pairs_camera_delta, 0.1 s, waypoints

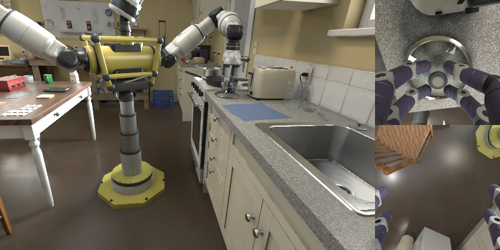R -867 -291 699, -3 93 38, 79 -21 57, 202, tips 29 -117 235, 29 116 235, -29 116 235, -29 -116 235. L 273 -246 1378, -3 93 37, -3 37 -93, 25, tips 29 24 235, 29 -26 235, -29 -26 235, -29 27 235. Camera 1246, 3 -93 -38

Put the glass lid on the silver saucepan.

R: position x=+0 y=+0 z=+0 | L: position x=+1 y=-2 z=-1 rotation rx=+0.0 ry=+0.0 rz=-0.1 grip=-5 thumb thumb_x=+0 thumb_y=-2 thumb_z=+0 index index_x=+0 index_y=+3 index_z=+0 middle middle_x=+0 middle_y=+3 middle_z=+0 ring ring_x=+0 ring_y=-3 ring_z=+0
